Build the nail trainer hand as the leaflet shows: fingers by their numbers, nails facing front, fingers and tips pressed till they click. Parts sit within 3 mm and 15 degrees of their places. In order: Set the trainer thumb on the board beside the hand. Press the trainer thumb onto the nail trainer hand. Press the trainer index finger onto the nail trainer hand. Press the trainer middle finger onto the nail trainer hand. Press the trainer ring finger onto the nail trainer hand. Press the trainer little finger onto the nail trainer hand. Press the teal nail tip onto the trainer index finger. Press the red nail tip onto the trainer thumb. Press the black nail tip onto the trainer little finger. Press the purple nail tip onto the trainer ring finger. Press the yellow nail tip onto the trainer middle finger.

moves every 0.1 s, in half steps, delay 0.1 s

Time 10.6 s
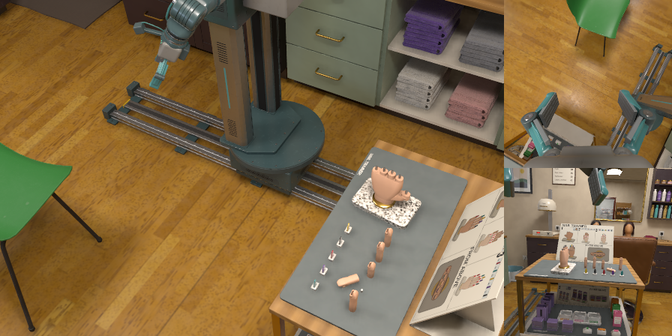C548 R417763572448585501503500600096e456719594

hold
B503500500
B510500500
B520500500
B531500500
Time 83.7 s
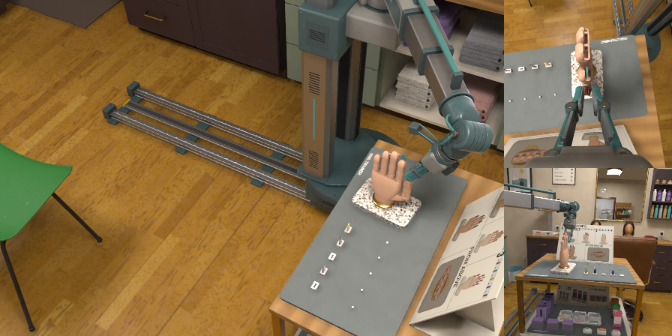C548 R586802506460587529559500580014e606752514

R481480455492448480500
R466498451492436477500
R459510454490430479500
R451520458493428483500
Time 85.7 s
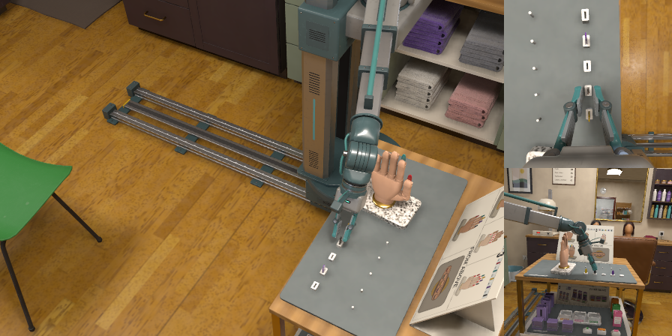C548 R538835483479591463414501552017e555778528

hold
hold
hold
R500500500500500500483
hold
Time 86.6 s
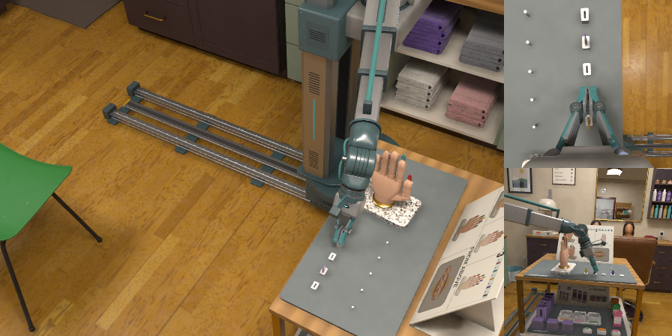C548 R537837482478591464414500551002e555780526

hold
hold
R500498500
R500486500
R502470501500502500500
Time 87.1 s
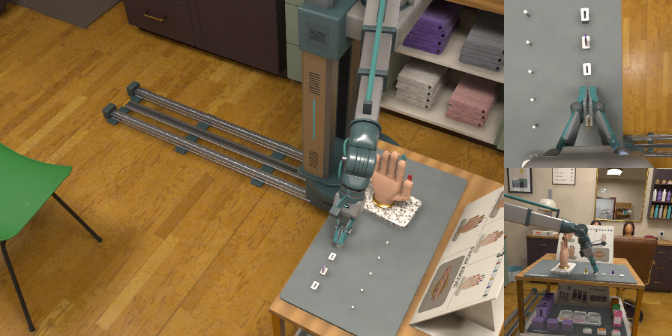C548 R537837482478591464414500551001e555780526

R503448510500510497500
R508432520499522494500
R513420534500536490500
R518412544502550487500
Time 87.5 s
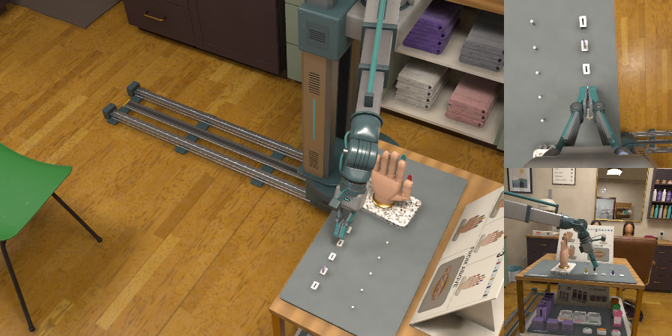C548 R538829483478591465417501556001e556773527

R522412552505558486500
R525414554505562486500
R527418556505566489500
R529424557504568491500
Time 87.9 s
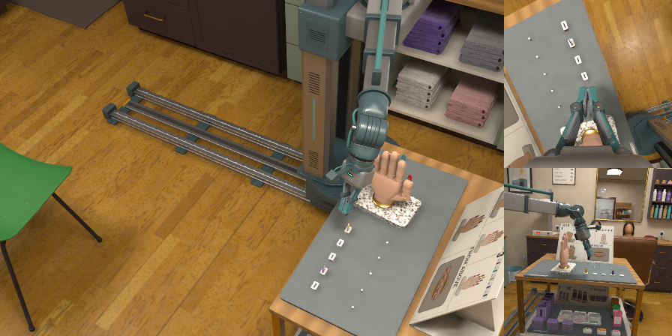C548 R541813492475593474440506580001e560758531

R531430556505568493500
R534434556505568496500
R535438554507570497500
R537444555506570499500
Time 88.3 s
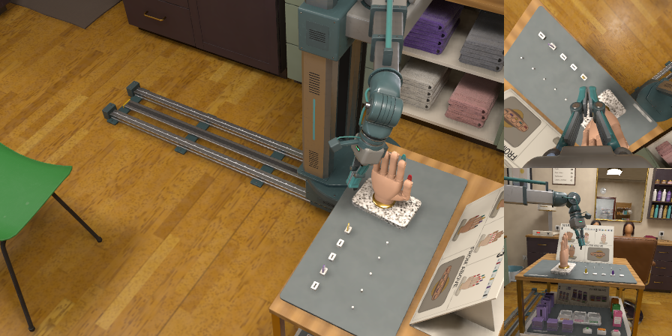C548 R547800502472595487478506597001e567746534

R540450555506570502500
R541456556508570506500
R544464555510572510500
R545474554511570512500
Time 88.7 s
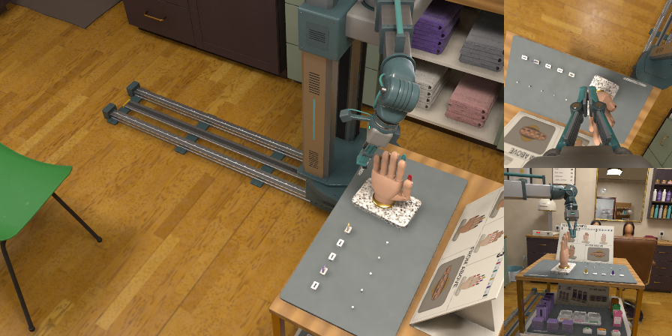C548 R554791512469595504521503598001e574738535

R546488547511560515500
R544502538511546512500
R534514524509528509500
R522518513
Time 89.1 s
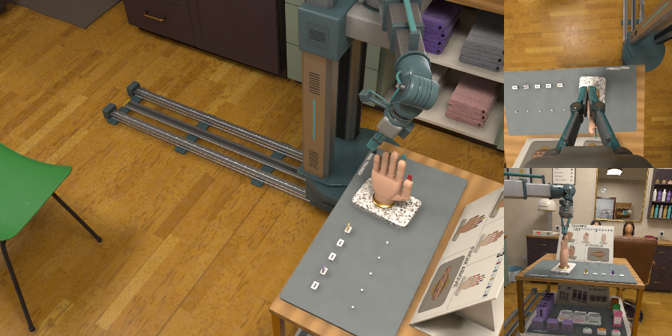C548 R562788521466591522555501583001e582737533

hold
R504506501
hold
hold
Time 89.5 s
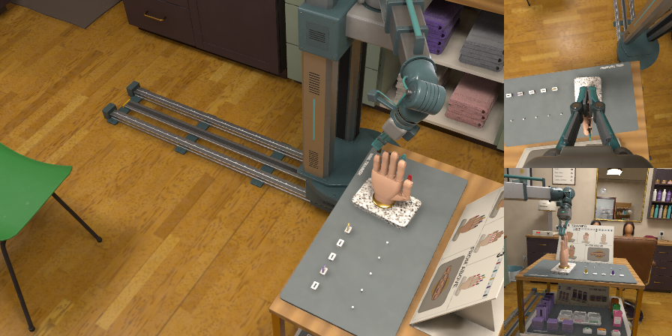C548 R564790522466590526560500580001e585740533

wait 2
R500502500
R500504500500502500500
R500508500
R500512500
R500514500
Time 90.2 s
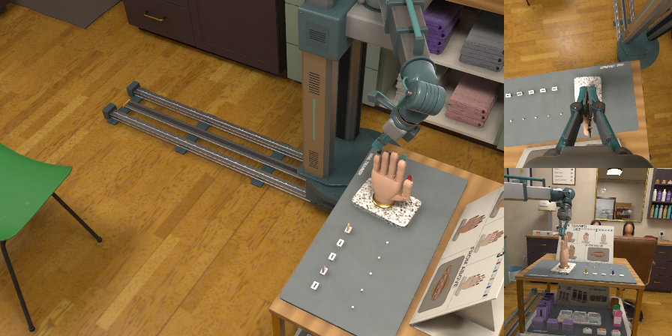C548 R564791522466590526561500580001e585740533

R500514500
R500514500
R500514500
R500514500
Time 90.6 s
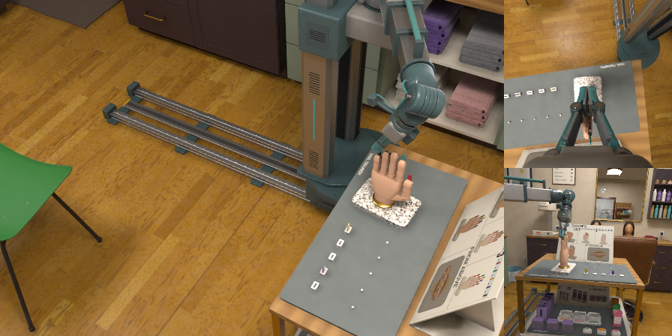C548 R564793522466590526561500579001e584742533

R500516500
R500520500
R500518500
hold
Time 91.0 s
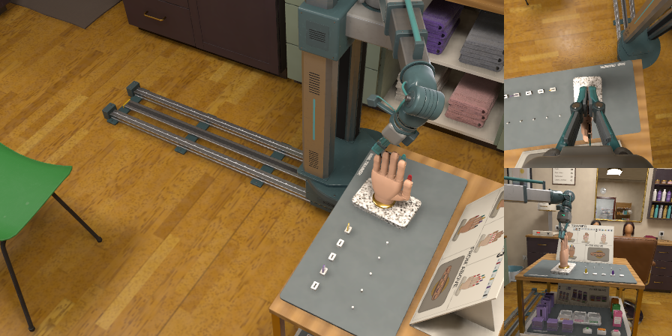C548 R565795523466590526561500579001e585744533

hold
R500504500
R500502500498500499510
R500500500498500499508
hold
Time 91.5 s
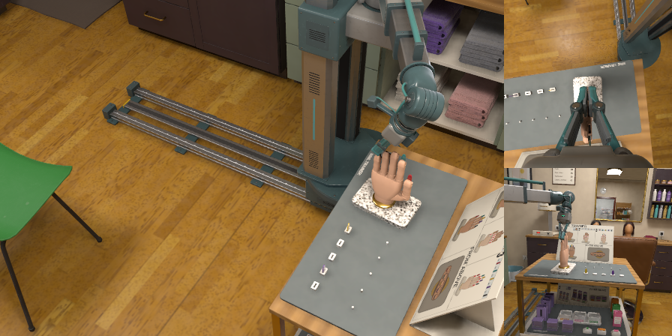C548 R565795523466590526561500579001e585744533

hold
hold
hold
R497498500
R490492508
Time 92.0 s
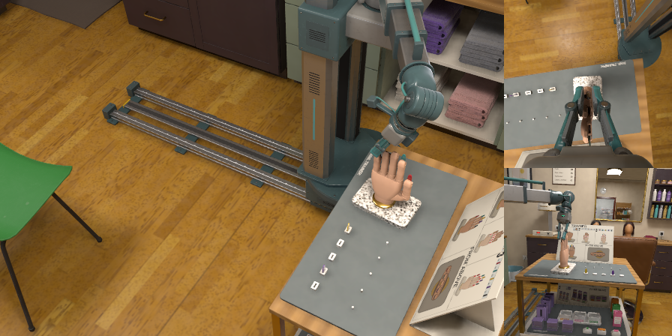C548 R565795523466591525561500579014e584744533

R481484513
R467476516498496499500
R454476509498490496503
R444490483496474492500
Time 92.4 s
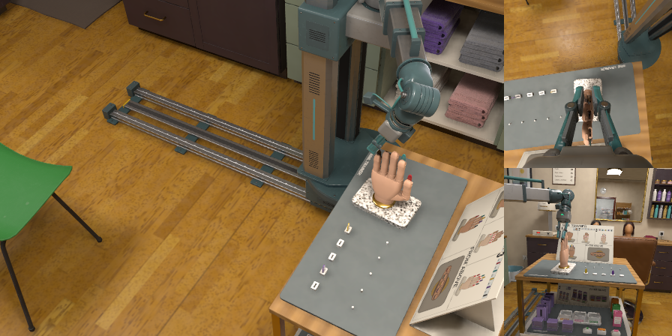C548 R562793524466591525560500580014e582742535

R438508452494456488500
R438526428493444485500
R444536417493436485500
R449542413494434488500
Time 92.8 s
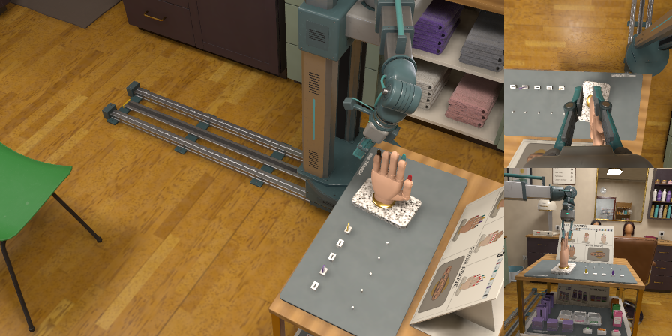C548 R551793518468594515541500591017e572741534

R453546413494434491500
R456550416493434495500
R459552415494432498500
R461556416494432501500
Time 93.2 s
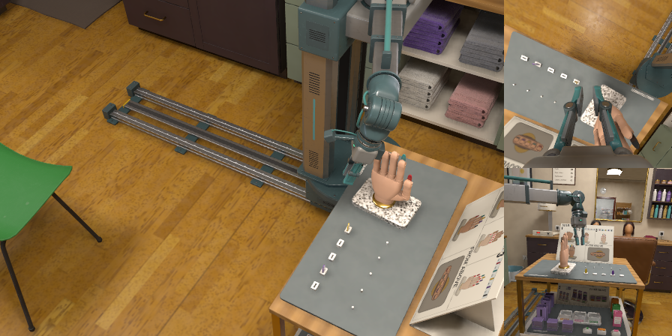C548 R543801503472596499502501600017e563747527

R462558415493432503500
R464560416492434504500
R464562419493434507500
R467566418493436510500
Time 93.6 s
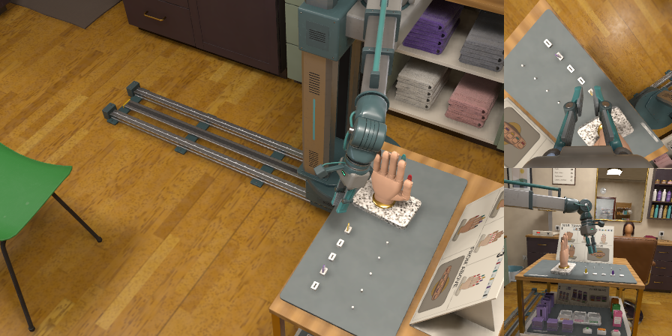C548 R536811488474595485461504592017e556756521

R469568419494436513500
R469572419492436514500
R471572423492440514500
R473570434495454511500
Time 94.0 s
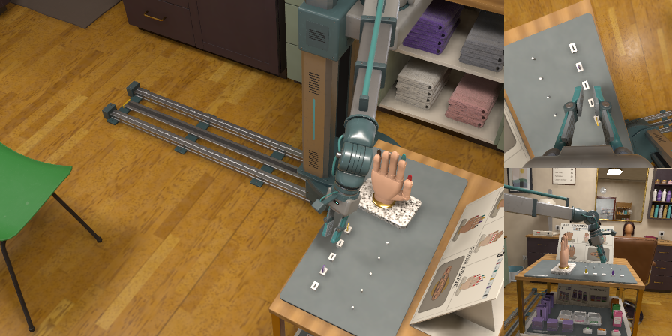C548 R530823473476593471428503570017e549767513

R478562448497470508500
R482548466
R488532479499494502500
R494516491
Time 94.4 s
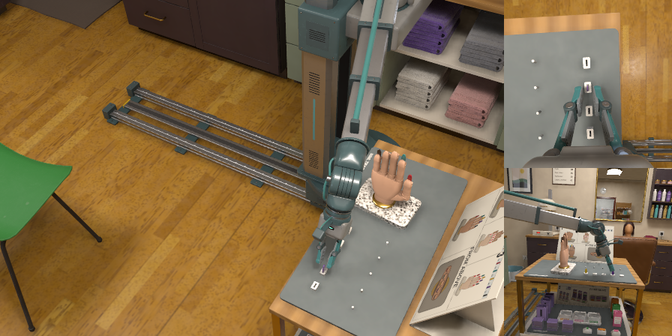C548 R526835463479591464415500552017e544778507

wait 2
R500500500
hold
R500500500500500500483
hold
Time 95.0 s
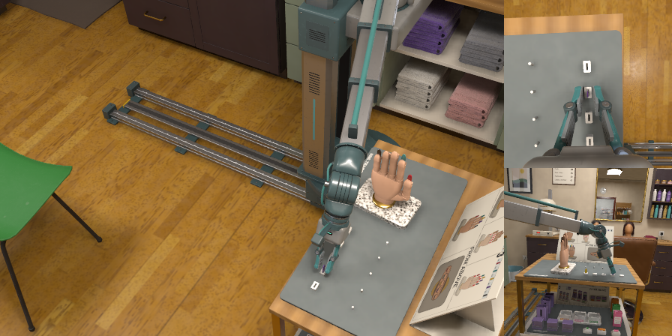C548 R525837462479591464414500551017e543780506

hold
hold
hold
hold
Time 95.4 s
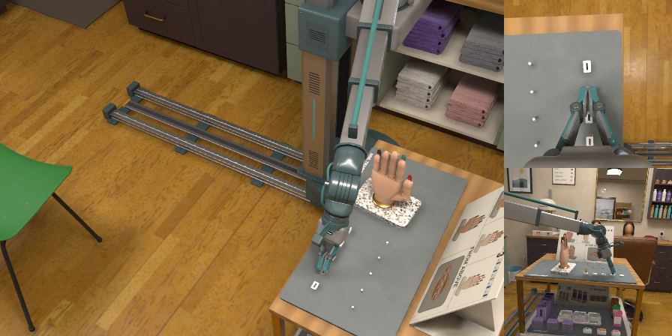C548 R525837462479591464414500551002e543780506

R500498500
R500486500
R502470501500502500500
R507450507500510497500
